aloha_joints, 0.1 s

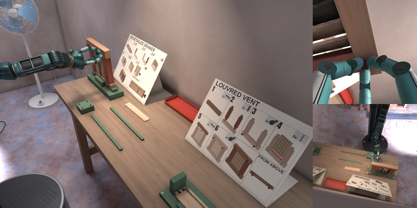R joints 30 5 91 47 -51 -3, 603 -199 253, 94 -35 0, -25 -66 71, 9, tips 0 -12 151, 11 7 152, -11 6 151. Torso joints 770. Base. Camera -231 -1141 737, 69 48 -55, 56 -83 -1
[0.519, 0.091, 1.597, 0.824, -0.892, -0.044, 0.06, 0.000, -0.012, 0.151, 0.011, 0.007, 0.152, -0.011, 0.006, 0.151, 0.770, 0.000, 0.000, 0.000]

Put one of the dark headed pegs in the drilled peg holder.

[0.534, 0.014, 1.693, 0.813, -0.926, -0.007, 0.20, 0.000, 0.017, 0.132, -0.023, -0.013, 0.122, 0.023, -0.013, 0.121, 0.770, 0.000, 0.000, 0.000]
